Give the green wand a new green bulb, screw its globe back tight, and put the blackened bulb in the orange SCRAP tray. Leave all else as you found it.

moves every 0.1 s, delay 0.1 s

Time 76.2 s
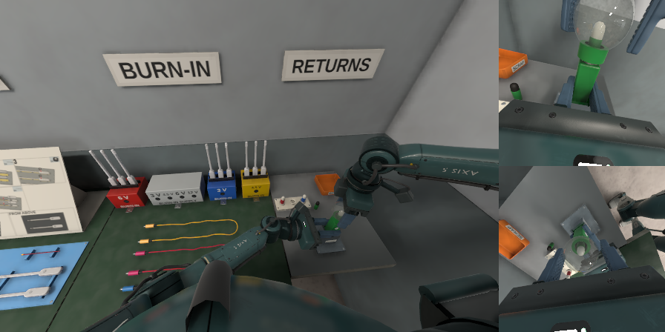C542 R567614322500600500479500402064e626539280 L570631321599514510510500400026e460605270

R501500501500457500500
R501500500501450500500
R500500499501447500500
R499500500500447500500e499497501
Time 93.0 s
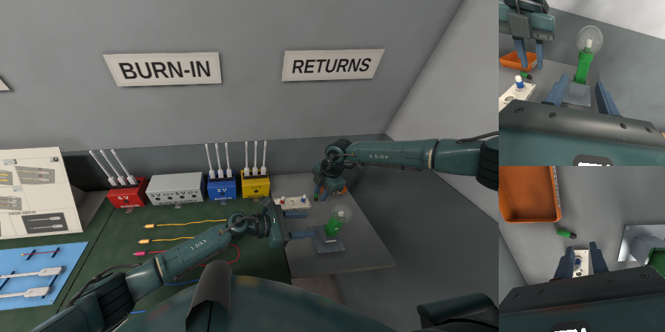C542 R569638358500600500546500411028e607548303 L547623319599514509509500400049e432606270

R502501509500469500500
R502502509500469500500e494500505
R502502509500468500500e493500506
R502502509501468500500e495502504
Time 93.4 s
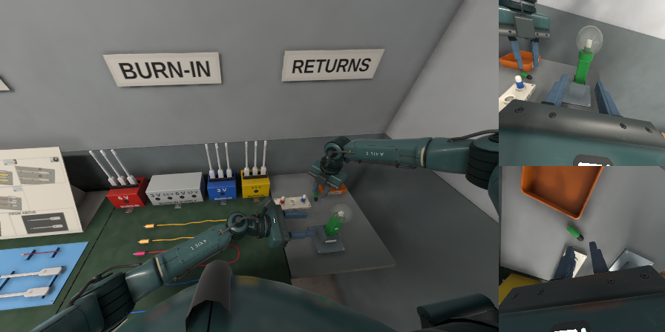C542 R570638362500600500578499438028e605548305 L547623319599514509509500400049e432606270

R503504508501470500500e497503501
R502506507500474501500e495504503
R502509507500479500500
R501517504501488500500
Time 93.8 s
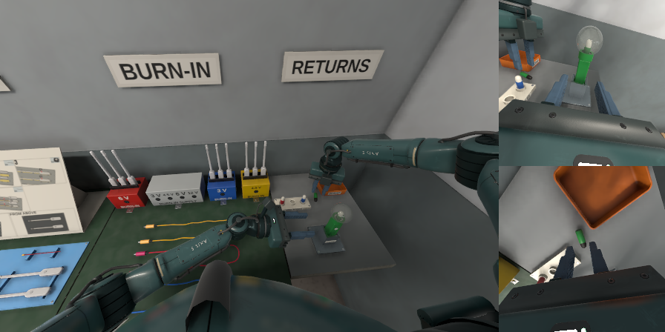C542 R571641365500600500596500473028e602551307 L547623319599514509509500400049e433606270

R500522502
R501520501500500500500
R500514501500500500482
R499508500
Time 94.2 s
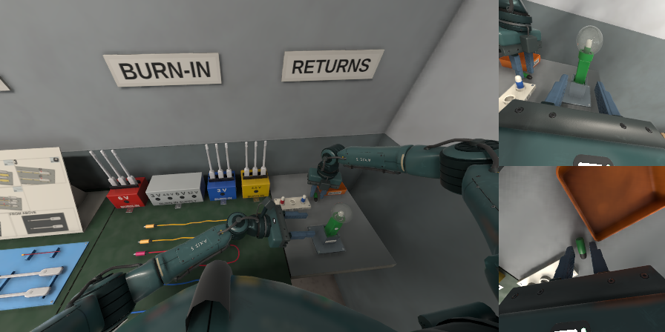C542 R571650365500600500597500477017e600555308 L547623319599514509509500400049e433606270

R500502500
hold
hold
R501500500500500500496
hold
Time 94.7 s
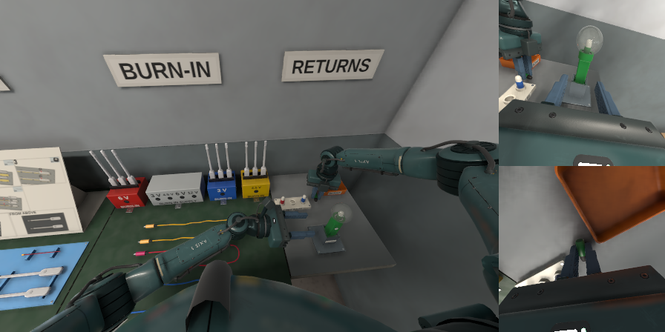C542 R571650365500600500597500477013e600556308 L547623319599514509509500400049e433606270

R500500500
hold
R500499500
R500492500
R501483500500501500500
R503475502500504500500
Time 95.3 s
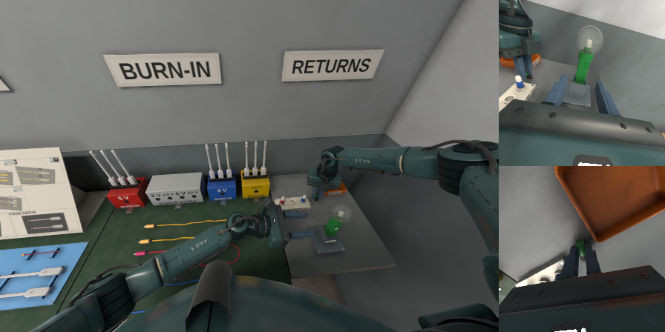C542 R572646365500600500597500476013e601554307 L547623319599514509509500400049e433606270

R507473505500507500500
R516481511499512500500
R524491517499516500500
R527498519500518500500
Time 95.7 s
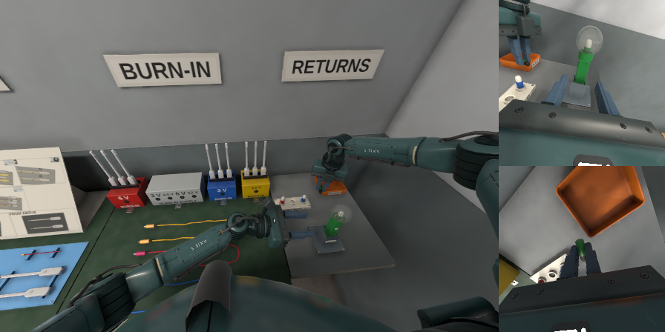C542 R577638369500600500593500463013e602551307 L547623319599514509509500400049e433606270

R528501519500518500500
R526507517500517500500
R521513515500515499500
R513520509500510499500
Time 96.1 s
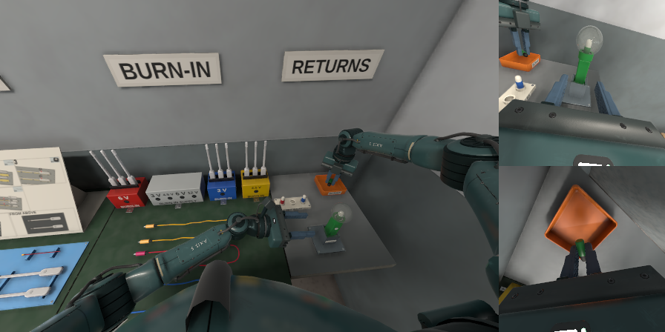C542 R588640377500600499580500439013e597555310 L547623319599514509509500400049e433606270

R504524503
R501521501
R500514501501500500500
R500507500
